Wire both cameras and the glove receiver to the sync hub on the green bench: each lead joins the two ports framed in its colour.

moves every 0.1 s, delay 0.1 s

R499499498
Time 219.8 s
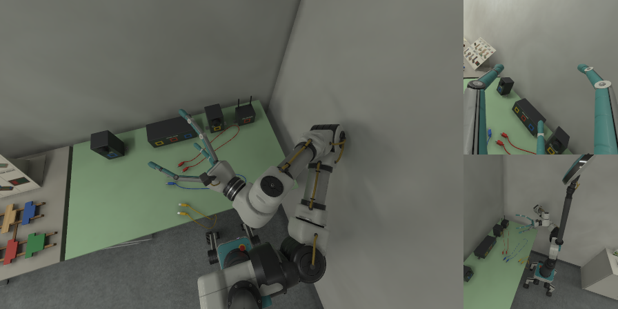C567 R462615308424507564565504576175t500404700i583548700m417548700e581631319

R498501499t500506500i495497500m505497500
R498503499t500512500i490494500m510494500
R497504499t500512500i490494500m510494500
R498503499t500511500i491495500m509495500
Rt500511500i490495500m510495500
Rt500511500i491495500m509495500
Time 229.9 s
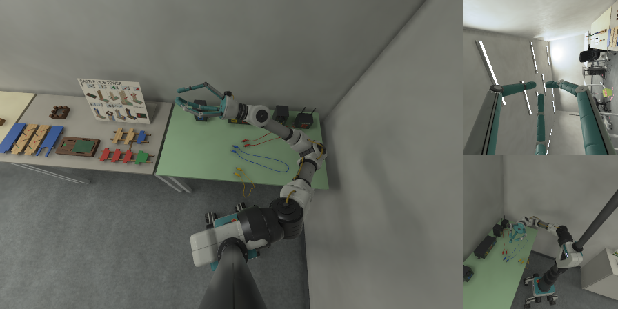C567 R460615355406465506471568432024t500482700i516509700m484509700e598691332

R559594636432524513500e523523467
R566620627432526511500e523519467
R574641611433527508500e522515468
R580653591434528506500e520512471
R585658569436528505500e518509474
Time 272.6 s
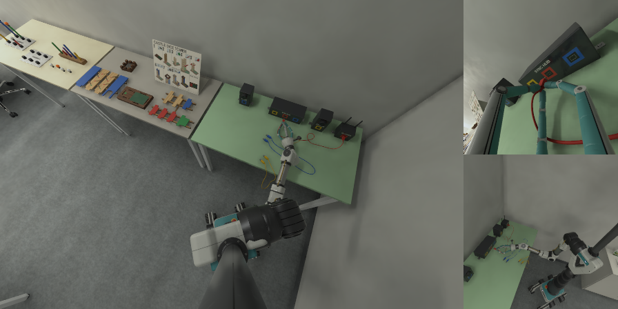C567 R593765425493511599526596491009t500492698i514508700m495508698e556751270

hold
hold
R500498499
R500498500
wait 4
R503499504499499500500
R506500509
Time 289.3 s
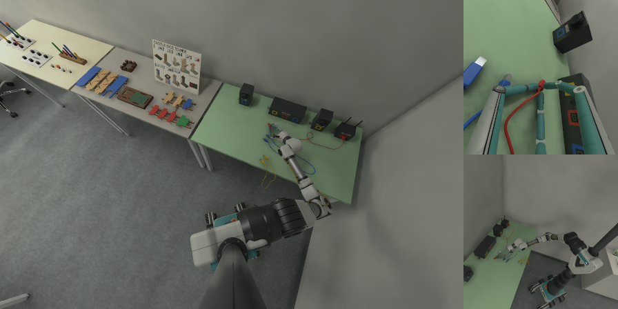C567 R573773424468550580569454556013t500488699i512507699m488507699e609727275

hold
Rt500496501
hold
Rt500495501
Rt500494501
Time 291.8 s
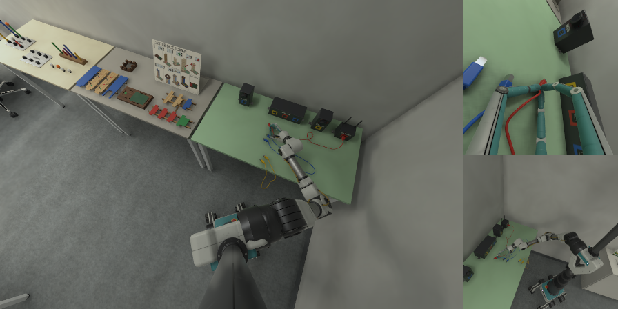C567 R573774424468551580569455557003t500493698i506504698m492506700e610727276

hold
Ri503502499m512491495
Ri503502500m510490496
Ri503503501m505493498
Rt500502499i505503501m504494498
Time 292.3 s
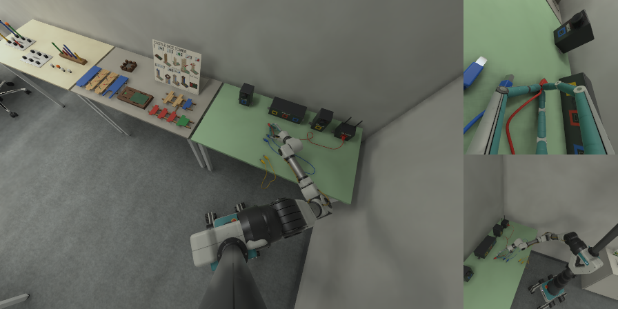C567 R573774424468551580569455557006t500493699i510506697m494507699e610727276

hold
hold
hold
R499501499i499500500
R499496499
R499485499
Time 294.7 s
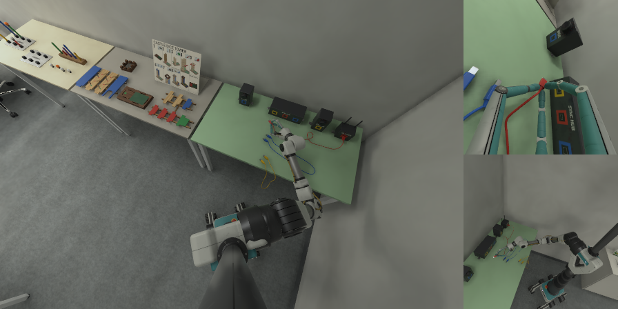C567 R573764423468550580569454556009t500491699i513509698m494506699e599735273

hold
R499499499500500500500
hold
hold
R499498499
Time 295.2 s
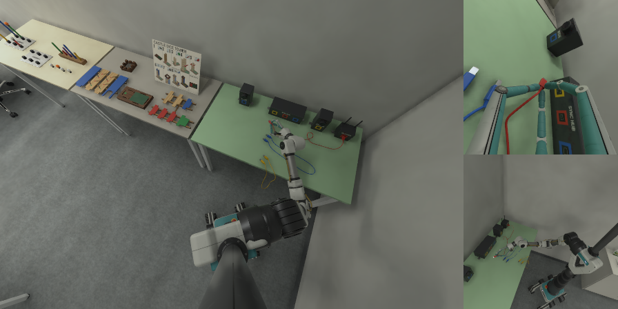C567 R573764423468550580569454556009t500491699i513509698m494506699e591740273

hold
B501502498
B505509493
B512520485
B519531476
B524540468
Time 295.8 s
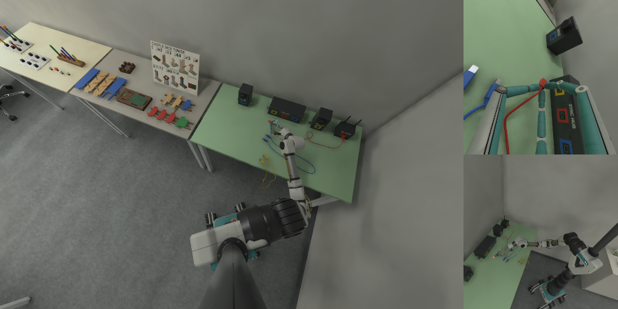C567 R571765423468550580569454556009t500491699i513509698m494506699e587740273

B529548462
B533553458
B535556455
B536556454
B536555454
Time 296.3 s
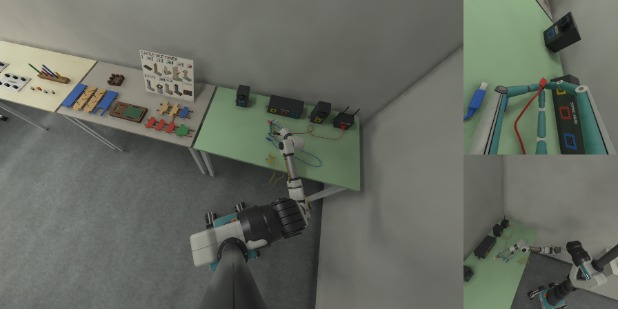C567 R571764423468550580569454556009t500491699i513509698m494506699e589740273

B534551457
B529546462
B524539468
B519531475
B513521483
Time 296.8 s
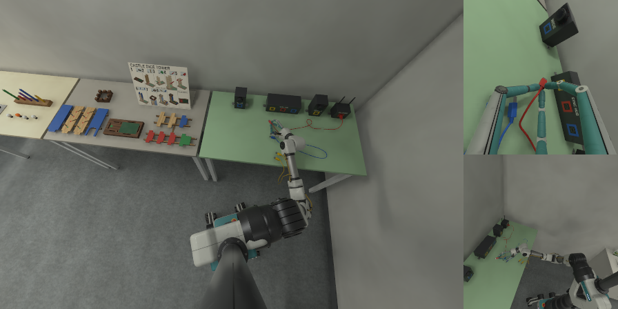C567 R574764423468550580569454556009t500491699i513509698m494506699e593740274

B506510492
hold
hold
hold
hold
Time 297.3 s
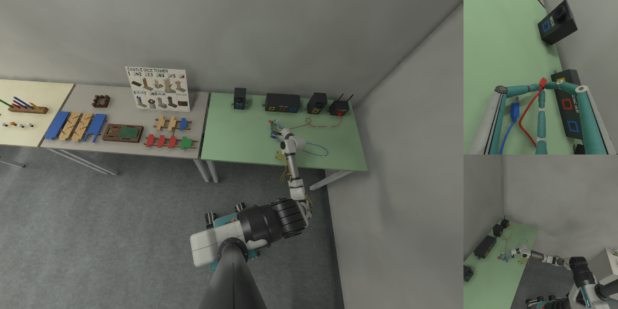C567 R575764424468550580569454556009t500491699i513509698m494506699e593740274

hold
R497497498 B500500500
hold
hold
R500497499
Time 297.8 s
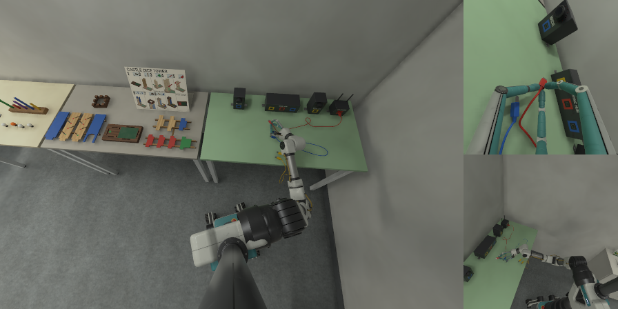C567 R573764423468550580569454556009t500491699i513509698m494506699e591740274

R501485499500504502500
R503473499500508505500
R508465500499513508500
R514466502499517511500
R520474504499519512500
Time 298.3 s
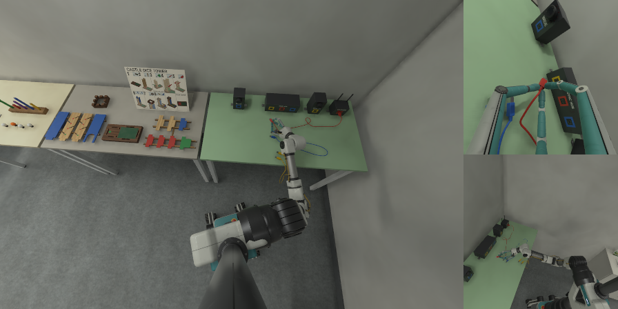C567 R575758423471549582574457551009t500491699i513509698m494506699e588741274

R523485507500521513500
R525495510501521513500
R525504513501521514500
R524513519502521514500
R523520523502521513500
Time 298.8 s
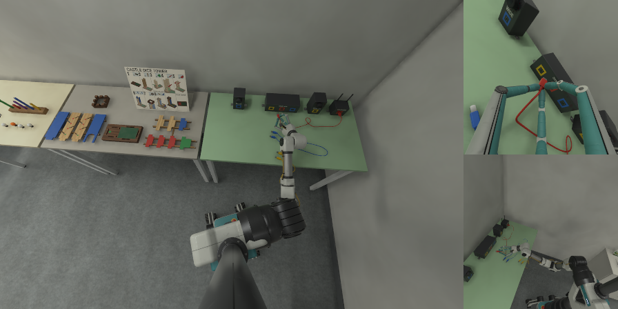C567 R585752427486546588592473528009t500491699i513509698m494506699e576746278

R517525525502519512500
R512525525502516510500
R506521520502511507500
R503514515501507504500
R501508509501504502500
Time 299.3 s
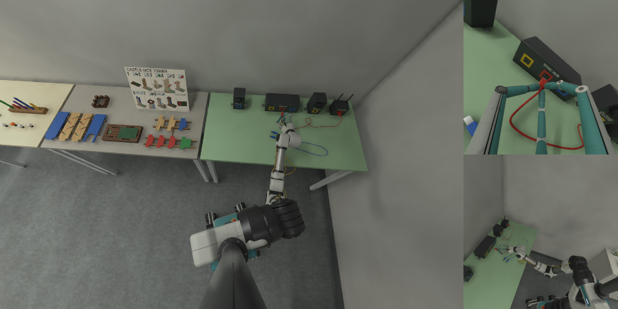C567 R593762437501542591599489504009t500491699i513509698m494506699e560747287

hold
R500501501
R500499500500501500500
hold
hold
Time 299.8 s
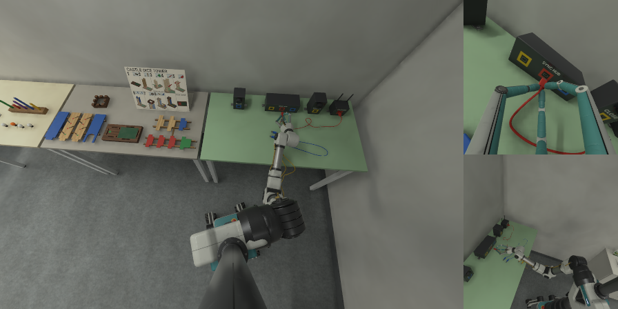C567 R594764440503542591600491501009t500491699i513509698m494506699e557747290

hold
R499498504499500499500
R499499510t500503499
R499499514498501499500t500502499
R499501514498501499500
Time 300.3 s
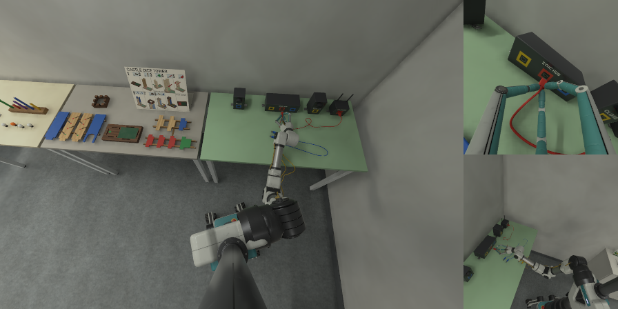C567 R594764441504543590600490500009t500491699i513509698m494506699e557746292

R499500512498501499500
R499501508498501499500
R500500506
R501501504
R501501503
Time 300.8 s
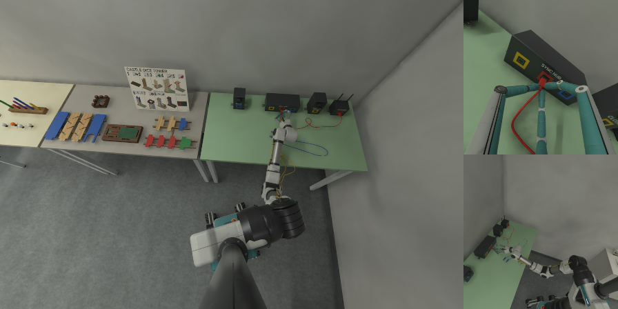C567 R594765446506545589599489499009t500491699i513509698m495506699e555744297

R501501503
R501501503
R500501503
R501501503
R500501503
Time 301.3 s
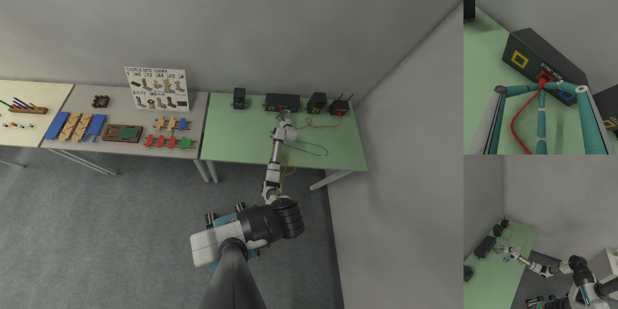C567 R595767448506545589599489499009t500491699i513509698m495506699e556743299

R500500503
R499499504
R499498504502500500500t500501500
R499497505504500500500
R499498505508500499500
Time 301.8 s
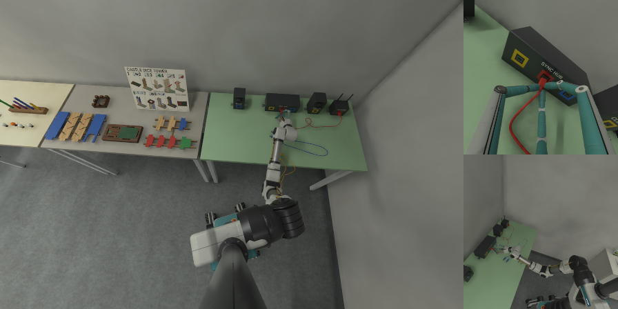C567 R595767449506545589599489499009t500492698i513509698m494507699e556743300

R499499506512500499500
R498500505515500499500
R499500505517500499500
R499501505517500499500
R499501505516501499500
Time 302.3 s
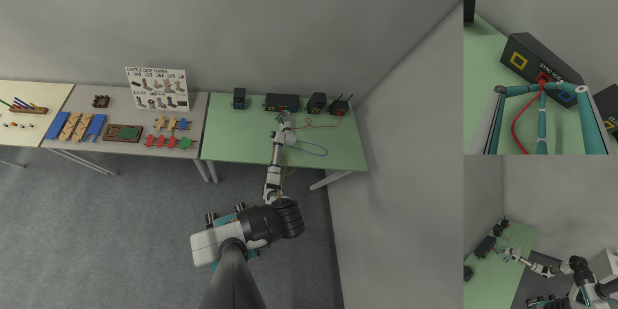C567 R595767450506532595599488498009t500493697i513509698m494508699e558745296

R498500505512501499500
hold
hold
hold
hold
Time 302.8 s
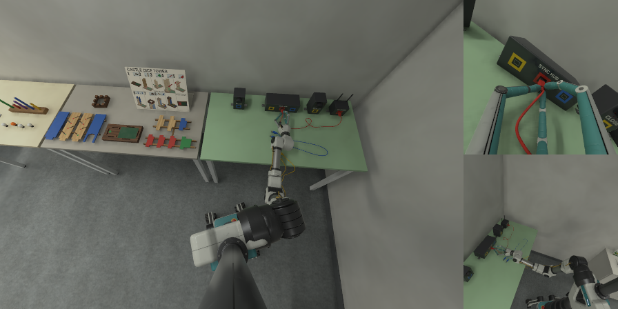C567 R595767449507518598599488496009t500494697i513509698m494509699e560746292

R498496503
R497496501500500500500
R497496498499500500500
R497496496498500500500
R498496494497499501500t500501500m502495499
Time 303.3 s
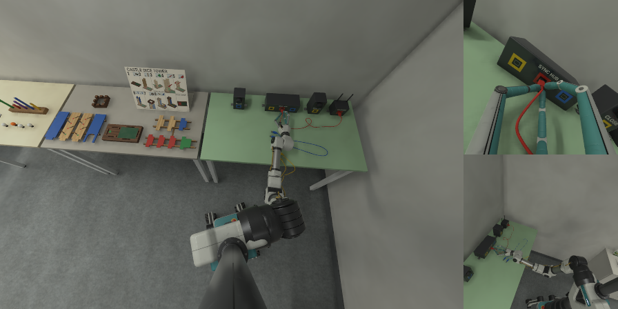C567 R595767449507518598599488495008t500493698i513509698m495507699e559746291

R499496492496500501500m501499500
R499494488492500501500
R498491486488500501500i500499501
R499489486485500501500
R500488487484500501500
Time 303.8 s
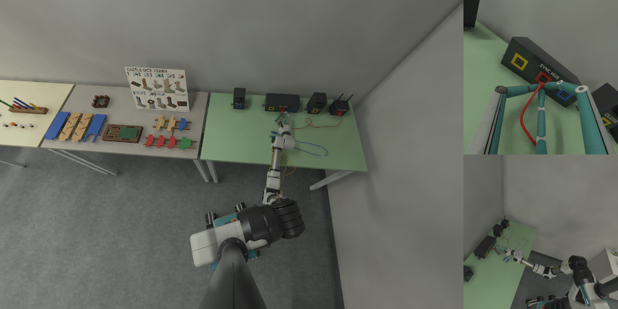C567 R594766445506527596599488497006t500493698i513508698m496504699e556747289

R500490490486500501500
R501491492489500500500
R500494495493500500500
R500495496496500500500
hold
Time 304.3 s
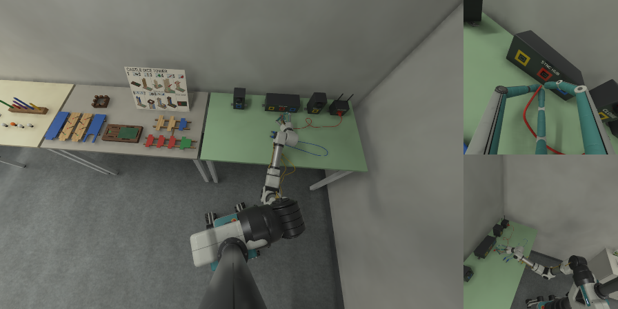C567 R595764441506544590599489499006t500493698i513508699m496504699e555746292

hold
hold
hold
hold
R497489493500499498500e506501496
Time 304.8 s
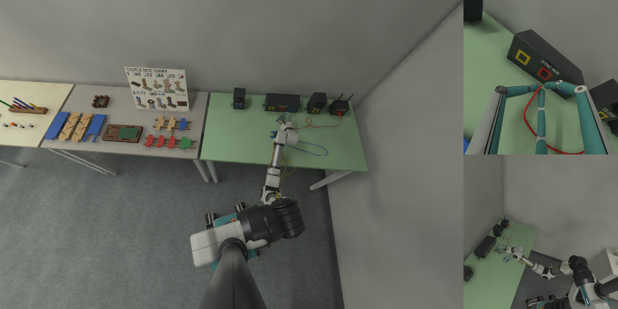C567 R595764440506545589599489499006t500493698i513508699m496504699e555746292

R493480486500498496500
R484473477500496491500
R475475471500494488500
R466487471500492485500
R463502475499491483500
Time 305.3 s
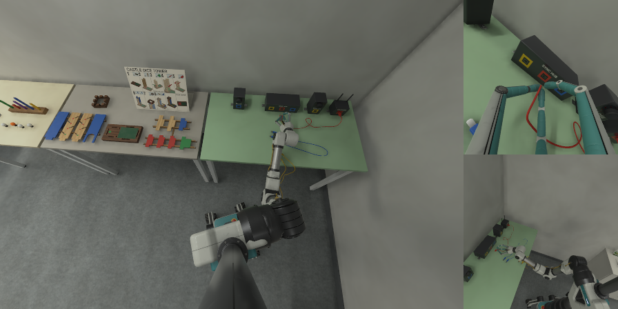C567 R591758435506545589598481503006t500493698i513508699m496504699e555748287

R463520485499491483500
R468532495500492484500
R477537503500494487500
R485535508500495490500
R493526508
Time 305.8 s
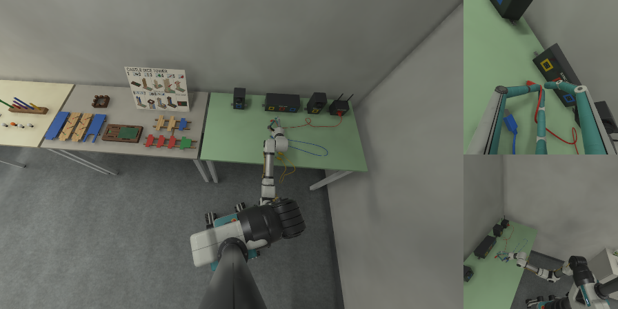C567 R578765430506544589591460514006t500493698i513508699m496504699e551751278

R497517507500498497500
R499509504500499498500
R500504502
hold
hold
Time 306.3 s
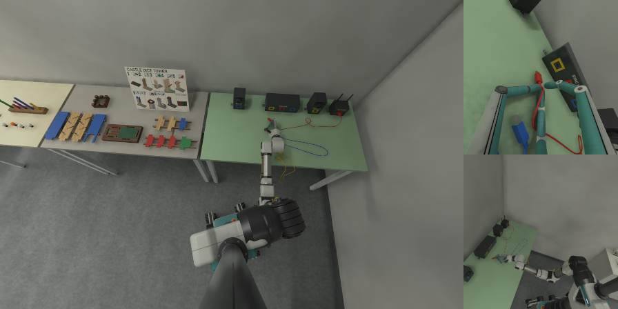C567 R576773432506544590588455516006t500493698i513508699m496504699e551750279

hold
hold
Rt500490502i502501501m489504501
Rt500489502m488505501
Ri502501500
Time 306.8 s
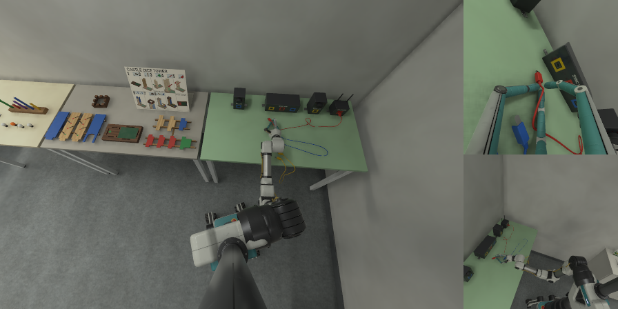C567 R577773433506544590588455516014t500487699i514508700m490506699e551750279

hold
hold
hold
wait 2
R499497496
R499495492
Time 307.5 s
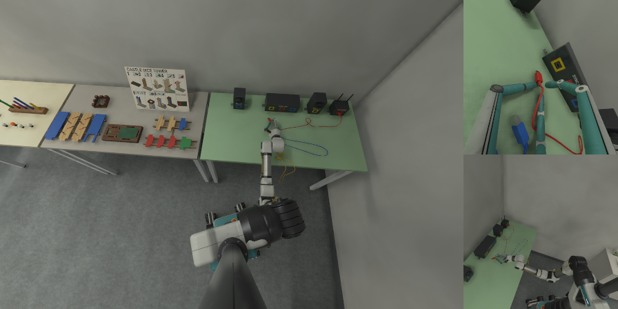C567 R577773433506544590588455516023t500482700i515509699m484509700e551750279

R498491483
R497485471e506504474
R497482464e506505468
R497481463
R497485470
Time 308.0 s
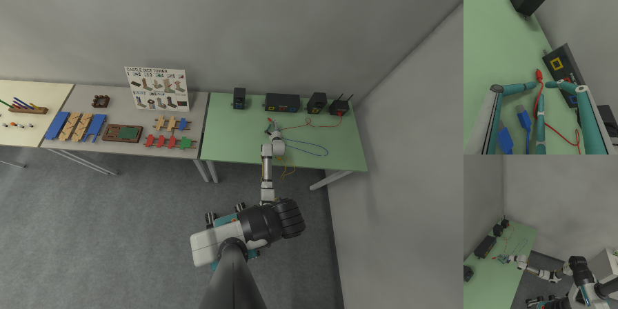C567 R576770425506544590588455516023t500482700i515509699m484509700e552752272

R497489479
R498492487
R499495492
hold
hold
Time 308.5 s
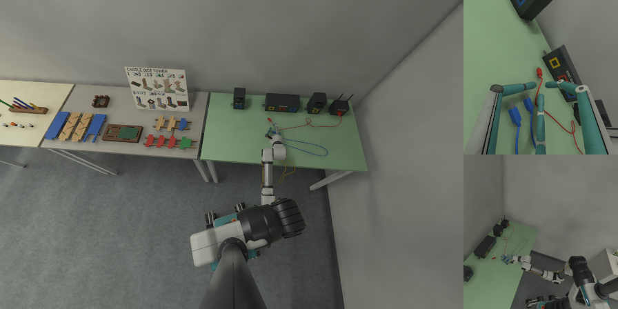C567 R575766417506544590588455516023t500482700i515509699m484509700e552752265

hold
hold
hold
hold
B498498502
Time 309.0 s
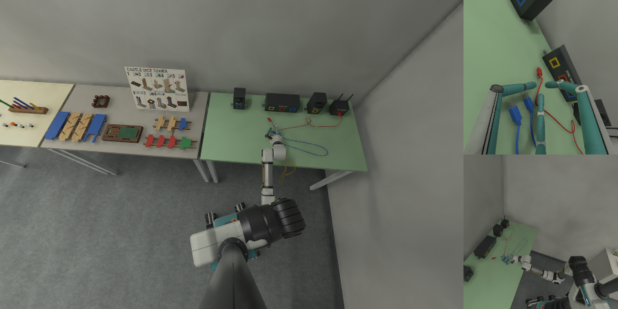C567 R575765417506544590588455516023t500482700i515509699m484509700e552752264

B492492508
B484482516
R502499498 B476472525
B469463532
B463457539
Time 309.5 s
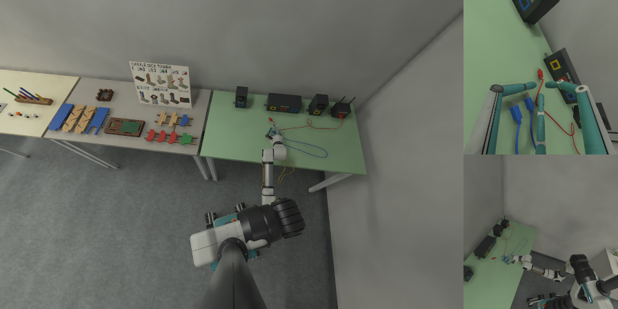C567 R578765417506544590587454516023t500482700i515509699m484509700e554752266

B459453543
B457450545
B457450546
B458451545
B460455542
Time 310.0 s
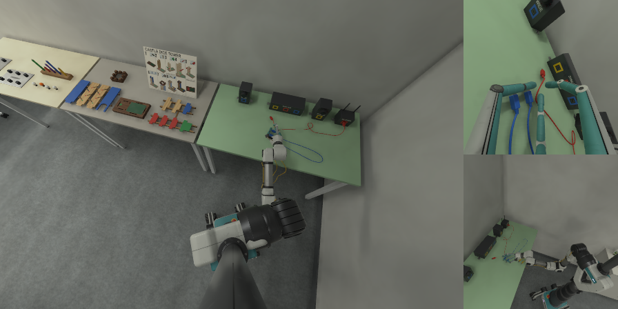C567 R576765417506544590588455516023t500482700i515509699m484509700e551752266

B464459537
B471466531
B478474524
B486484515
B494494507
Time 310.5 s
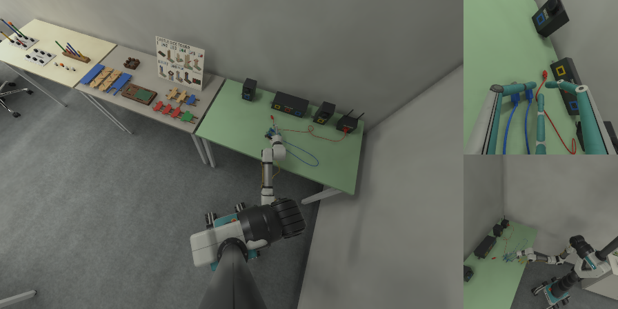C567 R574766416506544590588455516023t500482700i515509699m484509700e549752264

hold
hold
hold
hold
hold
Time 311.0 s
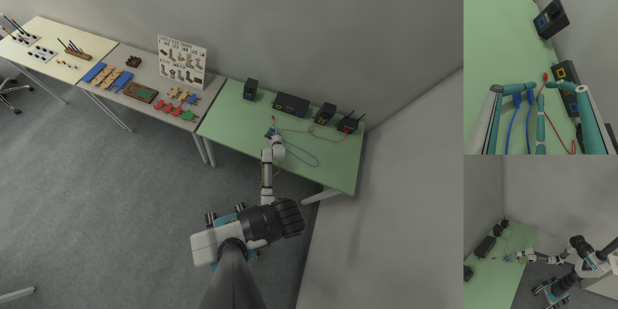C567 R575765417506544590588455516023t500482700i515509699m484509700e552752264

hold
hold
hold
hold
R499487499
R500476501501502500500
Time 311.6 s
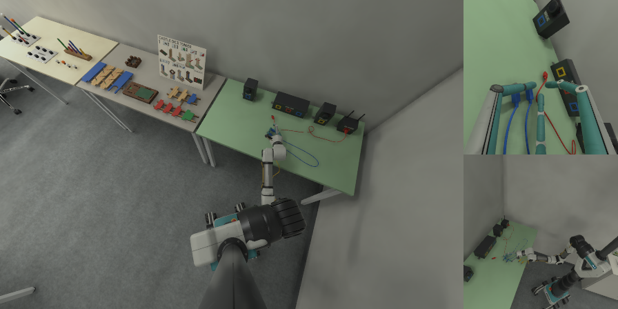C567 R575765417506544590588455516023t500482700i515509699m484509700e552752264

R501474510502504500500
R502483519502507500500
R502500523502507500500
R502514520
R501519513501503500500
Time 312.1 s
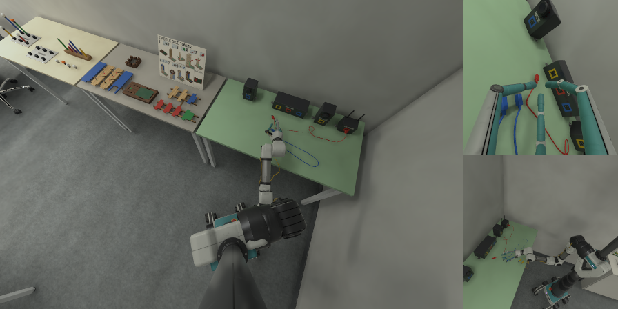C567 R577759421511542590589455510023t500482700i515509699m484509700e547752271

R501516508
R500510504
R500506502
hold
hold
